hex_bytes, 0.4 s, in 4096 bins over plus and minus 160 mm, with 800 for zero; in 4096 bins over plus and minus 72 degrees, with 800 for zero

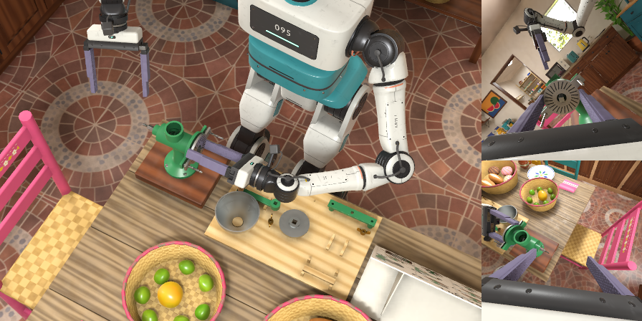R -326 1385 992, -2 87 -50, -99 5 13, 128. L -124 1500 877, -89 0 45, 35 63 69, 87. Base. Camera 1664, -1 87 49, 100 1 0

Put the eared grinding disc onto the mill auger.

8008008008008008000008008008008008008003AE800800800
